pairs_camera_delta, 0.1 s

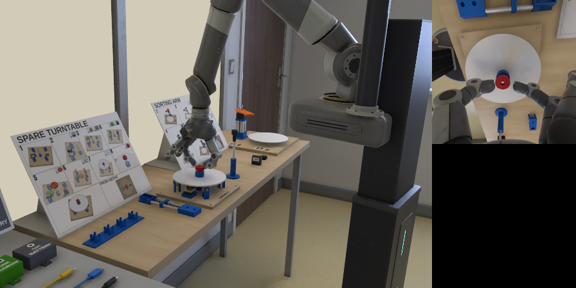R -57 75 1443, -3 96 27, -81 -18 56, 34, tips 0 -29 158, 30 125 157, 0 28 160, -30 125 157. Base. Camera 1356, 3 -96 -27

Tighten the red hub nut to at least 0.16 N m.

position x=+0 y=+0 z=-1 rotation rx=+0.9 ry=-26.4 rz=-7.8 grip=+1 thumb thumb_x=+0 thumb_y=+0 thumb_z=+0 index index_x=+0 index_y=+0 index_z=+1 middle middle_x=+0 middle_y=+0 middle_z=+0 ring ring_x=+0 ring_y=+0 ring_z=+0 | base forward=+0 left=+0 turn_left=+0.0
